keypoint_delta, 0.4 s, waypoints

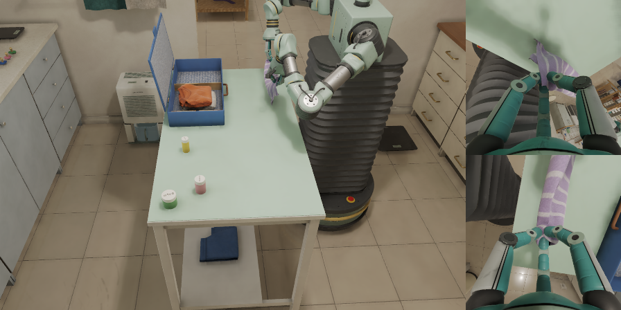R 192 873 1721, 2 93 -37, -98 9 19, 5, tips 0 -11 146, 11 4 146, -7 5 147. L 202 874 1503, -2 93 37, -98 -9 20, 2, tips 0 15 146, 5 0 148, -6 -2 148. Base. Camera 1855, 0 66 75, 100 1 0

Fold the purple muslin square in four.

R489518500500499501510499499t500507497i489496494m510493494 L489517499501500503510500500t500495498i486505492m513506493 B500500500
